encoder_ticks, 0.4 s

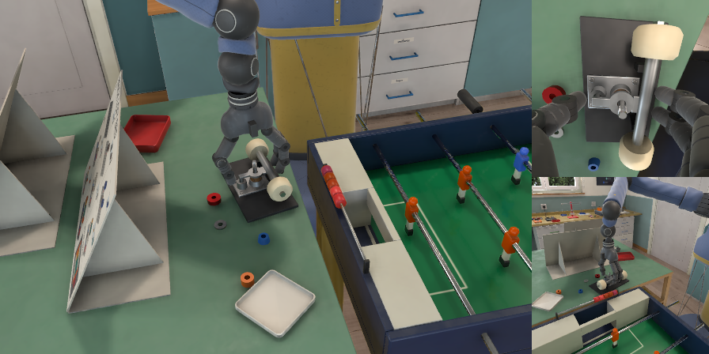R joints 109 35 -117 106 -69 11 47, 749 -177 813, -1 4 -100, -38 92 4, 89, tips 0 -57 176, 15 55 178, -15 55 178. Torso joints 564. Base. Camera 1699 -81 1576, -77 -6 -64, -2 100 -6
3285,2450,715,3256,1268,2174,2580,89,0,-57,176,15,55,178,-15,55,178,564,0,0,2048

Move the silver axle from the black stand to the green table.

3285,2450,715,3256,1268,2174,2580,74,0,-48,176,15,47,178,-15,47,178,564,0,0,2048
